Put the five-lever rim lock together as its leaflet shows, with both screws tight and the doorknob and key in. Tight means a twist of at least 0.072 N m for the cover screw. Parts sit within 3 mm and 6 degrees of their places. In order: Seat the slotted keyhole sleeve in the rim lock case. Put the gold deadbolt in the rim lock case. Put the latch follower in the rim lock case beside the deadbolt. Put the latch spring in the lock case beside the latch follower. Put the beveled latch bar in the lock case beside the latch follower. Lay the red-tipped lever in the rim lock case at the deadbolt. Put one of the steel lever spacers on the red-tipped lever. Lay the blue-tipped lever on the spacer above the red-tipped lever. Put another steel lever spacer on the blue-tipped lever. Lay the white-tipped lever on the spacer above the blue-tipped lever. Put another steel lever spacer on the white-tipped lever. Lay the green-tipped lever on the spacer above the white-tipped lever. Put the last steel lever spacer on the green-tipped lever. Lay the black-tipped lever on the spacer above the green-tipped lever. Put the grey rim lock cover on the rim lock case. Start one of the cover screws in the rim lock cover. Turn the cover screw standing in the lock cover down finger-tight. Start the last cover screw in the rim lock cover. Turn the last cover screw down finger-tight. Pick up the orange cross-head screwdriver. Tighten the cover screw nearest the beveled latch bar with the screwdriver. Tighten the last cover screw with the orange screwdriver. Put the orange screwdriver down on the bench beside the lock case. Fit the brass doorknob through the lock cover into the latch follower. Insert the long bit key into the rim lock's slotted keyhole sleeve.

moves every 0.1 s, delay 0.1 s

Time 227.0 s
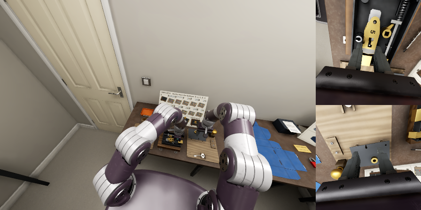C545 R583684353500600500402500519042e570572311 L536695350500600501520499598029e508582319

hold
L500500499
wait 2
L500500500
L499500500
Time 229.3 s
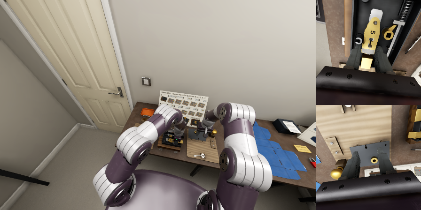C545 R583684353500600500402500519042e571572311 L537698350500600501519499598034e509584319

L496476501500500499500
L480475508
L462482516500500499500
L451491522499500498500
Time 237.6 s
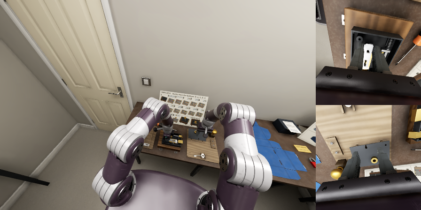C545 R583684353500600500402500519042e570572310 L519693354507600500520499598024e496576322

L455484504500500501500
L443493505500500502500
L439499507500500502500
L437503507500500503500
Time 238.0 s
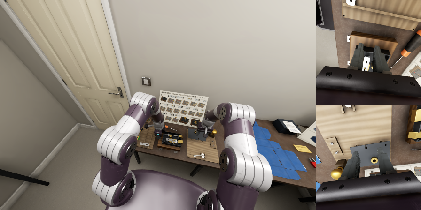C545 R583684353500600500402500519042e571572311 L497689356506600500520499598024e483570325

L437504506500500503514
L437505505500499503500
L439507505501499503500
L447515505
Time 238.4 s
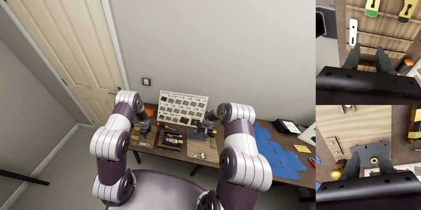C545 R583684353500600500402500519042e571572311 L471691359503600500519499598038e467571328

L459523504501500502500
L476525501500500502500
L489521500
L497511499
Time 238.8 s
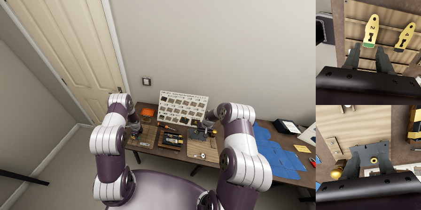C545 R583684353500600500402500519042e571572310 L460701360501600500519500598038e460579333

hold
L500499499
hold
L500500500
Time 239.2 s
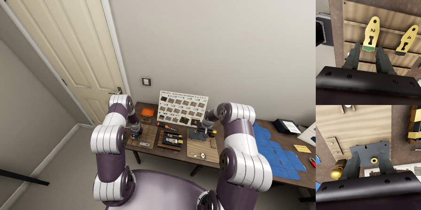C545 R583684353500600500402500519042e571572311 L459702360501600501519499598038e460580333

L500503499
L500506499501500501500
L500507499
L500506499
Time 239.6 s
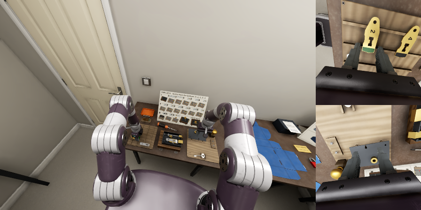C545 R583684353500600500402500519042e571572310 L459705360500600501519499598038e460582334

hold
hold
L500499499500500500482
hold
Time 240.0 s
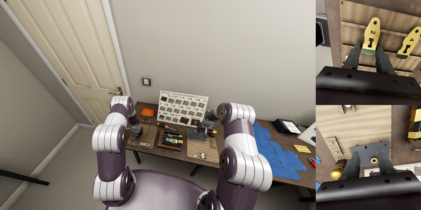C545 R583684353500600500402500519042e571572310 L459705360500600501519499598033e460583334

hold
hold
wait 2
L501488499
L504477498
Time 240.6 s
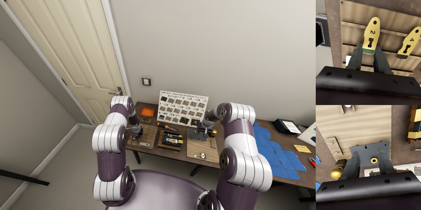C545 R583684353500600500402500519042e571572310 L459704360500600501519499598029e460581333

L516469496
L531467494
L545477493
L554491492
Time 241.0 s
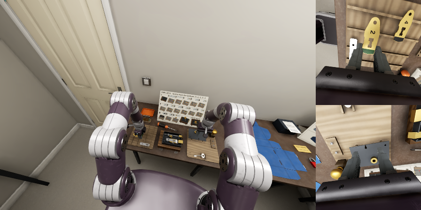C545 R583684353500600500402500519042e571572311 L471692358499600502519498598029e469571328

L557498492
L558499491
L558500491
L558500491
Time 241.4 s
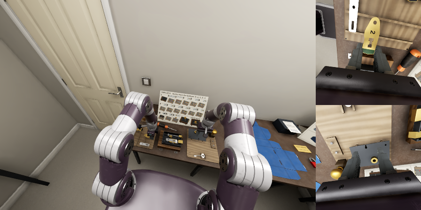C545 R583684353500600500402500519042e571572310 L496692355499600501519499598029e485572325

L557499490
L557499491
L557500492
L555500491
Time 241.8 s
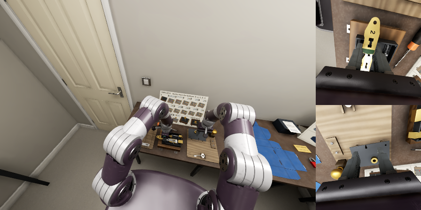C545 R583684353500600500402500519042e570572311 L520692352499600501519499598029e499575321

L545501492
L533502495
L519505497
L508507498
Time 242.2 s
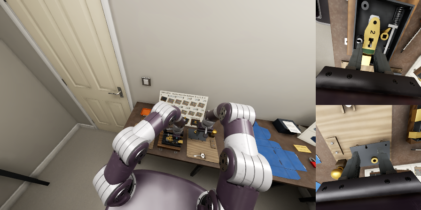C545 R583684353500600500402500519042e570572311 L535693350500600501519499598029e507580318

L502505498
L500501499
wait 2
L498500499
L498501500500500501500
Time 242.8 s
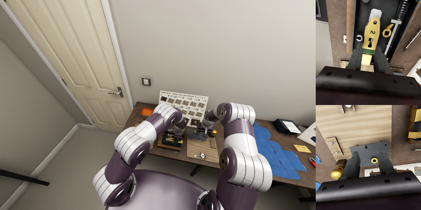C545 R583684353500600500402500519042e570572311 L536694350500600501519499598029e508581318

hold
L499500500
L499500498
L499500498
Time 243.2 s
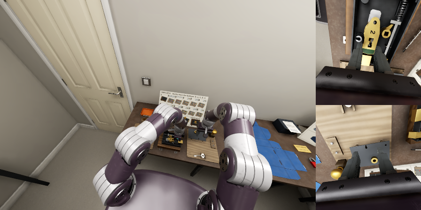C545 R583684353500600500402500519042e570572311 L536695350499600501519499598029e508582318

hold
L500500500
L500500499
hold
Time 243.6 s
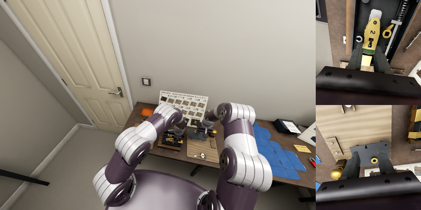C545 R583684353500600500402500519042e570572311 L536695350499600501519499598029e508582319

hold
L499500500
hold
L499501499
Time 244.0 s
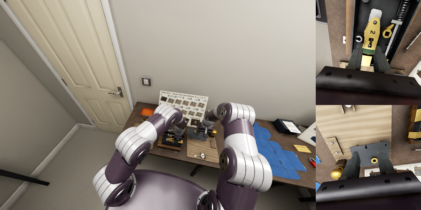C545 R583684353500600500402500519042e570572311 L536696350499600501519499598029e508583319

L499500499
hold
hold
L499501499
L499503499
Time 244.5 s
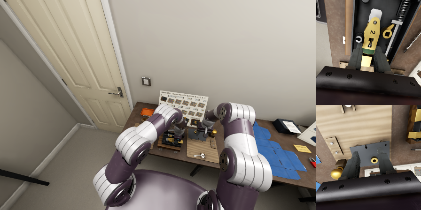C545 R583684353500600500402500519042e570572311 L536696350499600501519499598029e508583319

hold
hold
hold
L499499499500500500515
